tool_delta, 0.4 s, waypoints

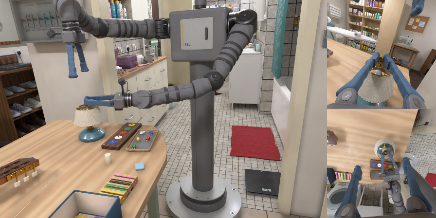R -359 146 958, 0 100 0, 0 0 100, 124. L -352 278 980, -99 -6 -9, -9 -7 99, 13. Camera 453, -2 32 95, 100 6 0

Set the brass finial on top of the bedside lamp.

R500509536500500500454 L500500501500498501537
